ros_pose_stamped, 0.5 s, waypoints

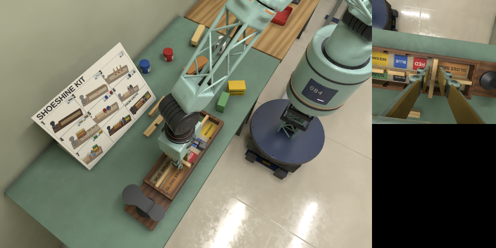R 779 -327 897, 0 0 -100, 100 0 0, 26. Camera 1062 -118 1814, -40 -27 -88, -55 83 0
pose: {position: {x: 0.7787, y: -0.3275, z: 0.8973}, orientation: {x: -0.707, y: -0.708, z: -0.001, w: 0.001}}
gripper: {position: 0.0261}

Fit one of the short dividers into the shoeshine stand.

pose: {position: {x: 0.7785, y: -0.3270, z: 0.8971}, orientation: {x: -0.707, y: -0.708, z: -0.002, w: 0.003}}
gripper: {position: 0.0001}
